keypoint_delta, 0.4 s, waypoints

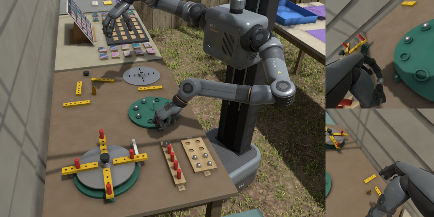R -205 532 1365, 0 100 0, -81 0 -58, 96, tips 17 -13 122, 29 106 123, 6 107 125, -18 107 121. L 8 827 1012, 1 100 0, 96 -1 28, 5, tips 16 -30 107, 25 -59 109, 6 -45 64, -13 -42 57. Base. Camera 871, 0 58 81, 100 0 0

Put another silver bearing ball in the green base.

R500500500499500500499500500 L441512563495501499505500502t502492497i499508495m500500500r500500500 B500500500
